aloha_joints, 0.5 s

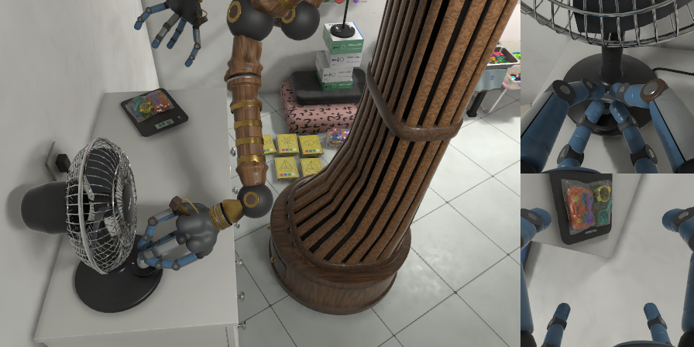R joints -60 35 111 110 14 -93 -40, 648 -294 969, 62 36 -70, 78 -38 50, 180, tips 0 -100 179, 99 0 179, 0 99 179, -100 0 179. L joints -33 52 138 90 34 -71 14, 648 445 855, 90 15 -41, 40 -65 65, 17, tips 0 18 179, 18 0 179, 1 -18 179, -18 1 179. Torso joints 562. Camera 436 960 1671, -6 -67 -74, -100 9 1
[-0.568, 0.903, 2.407, 1.570, 0.585, -1.233, 0.242, 0.09, 0.000, 0.018, 0.179, 0.018, 0.000, 0.179, 0.001, -0.018, 0.179, -0.018, 0.001, 0.179, -1.044, 0.604, 1.940, 1.927, 0.243, -1.615, -0.690, 0.92, 0.000, -0.100, 0.179, 0.099, 0.000, 0.179, 0.000, 0.099, 0.179, -0.100, 0.000, 0.179, 0.562]

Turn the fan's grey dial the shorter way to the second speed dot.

[-0.590, 0.899, 2.435, 1.616, 0.601, -1.273, 0.251, 0.10, 0.000, 0.018, 0.179, 0.018, 0.000, 0.179, 0.000, -0.021, 0.181, -0.018, 0.000, 0.179, -1.046, 0.605, 1.942, 1.929, 0.244, -1.617, -0.691, 0.92, 0.000, -0.100, 0.179, 0.099, 0.000, 0.179, 0.000, 0.099, 0.179, -0.100, 0.000, 0.179, 0.562]
